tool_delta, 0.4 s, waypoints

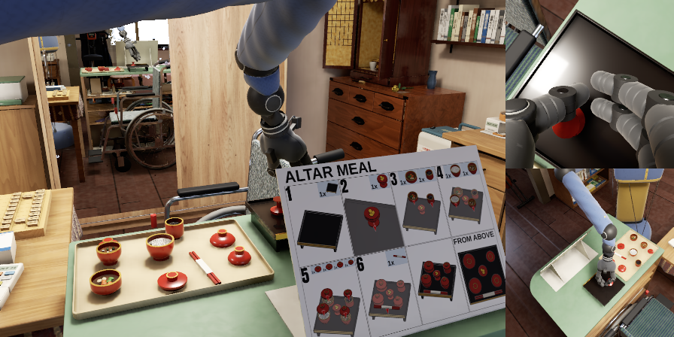R 104 391 996, 30 89 35, 77 0 -64, 1, tips 0 -12 177, 15 11 178, -15 13 178. Base. Camera 502, 0 33 95, 100 0 0

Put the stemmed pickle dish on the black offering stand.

R498497494500491510540t500478500i500520500m500520500 B500500500
